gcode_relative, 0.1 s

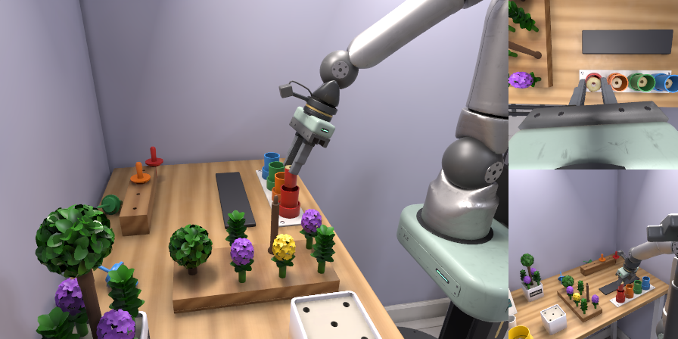R 430 -72 128, 40 3 -92, 9 -100 0, 27. Base. Camera 648 626 462, -17 -89 -43, -98 18 1

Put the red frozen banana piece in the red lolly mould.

G91 G1 X-0.1 Y0.1 Z-9.0 A-0.6 B-0.4 C0.0 S23.7
